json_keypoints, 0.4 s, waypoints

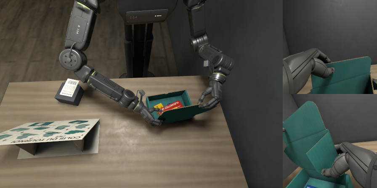R 544 22 150, 0 90 -44, 100 3 7, 37, tips 13 13 105, 18 63 106, 3 62 105, -10 61 102, -23 63 92. L 558 160 295, 32 -67 -67, -93 -11 -34, 0, tips 13 -35 103, 17 -46 104, 4 -43 105, -10 -41 102, -23 -43 92. Base. Camera 718 -141 829, -41 11 -90, 16 99 4
{"right": {"points": [543.2, -86.2, 202.6, 515.3, 21.0, 148.3, 572.1, 22.6, 152.2], "thumb": [12.7, 12.9, 104.6], "index": [17.9, 62.9, 105.6], "middle": [2.9, 61.9, 105.3], "ring": [-10.2, 61.4, 102.2], "little": [-23.3, 63.0, 91.7]}, "left": {"points": [519.5, 241.2, 375.0, 548.4, 159.2, 291.6, 567.1, 161.3, 298.5], "thumb": [13.1, -35.0, 102.9], "index": [16.8, -46.3, 103.9], "middle": [3.6, -42.7, 104.9], "ring": [-10.2, -41.4, 102.4], "little": [-23.4, -43.4, 91.9]}, "base": [0.0, 0.0, 0.000]}

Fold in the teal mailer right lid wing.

{"right": {"points": [536.1, -126.5, 203.5, 500.8, -19.5, 148.9, 572.1, -17.4, 153.8], "thumb": [13.4, 5.5, 103.7], "index": [16.9, 71.1, 105.0], "middle": [4.0, 71.1, 105.4], "ring": [-10.2, 68.2, 102.2], "little": [-23.4, 69.7, 91.7]}, "left": {"points": [519.4, 240.8, 375.1, 548.4, 159.1, 291.6, 567.1, 161.2, 298.4], "thumb": [13.3, -54.9, 93.1], "index": [16.6, -33.8, 97.8], "middle": [4.5, -27.9, 95.0], "ring": [-10.2, -39.3, 100.9], "little": [-23.3, -43.4, 91.8]}, "base": [0.0, -0.1, 0.000]}
